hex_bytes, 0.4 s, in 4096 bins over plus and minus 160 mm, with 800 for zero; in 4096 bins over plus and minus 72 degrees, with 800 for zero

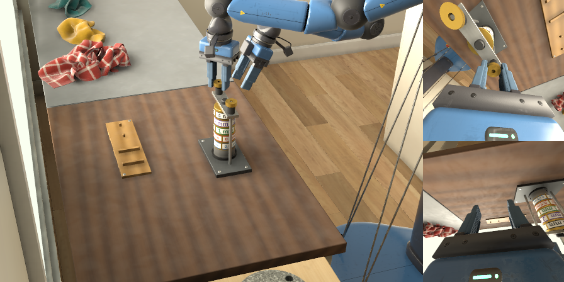R 91 895 1683, -43 89 -16, 34 0 -94, 60. L 22 821 1526, 0 100 0, -89 0 45, 29. Base. Camera 1028, 0 55 83, 100 0 0

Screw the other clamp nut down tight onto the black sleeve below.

8008008008008008005DA8027FD8027FD800D30FFF800800800
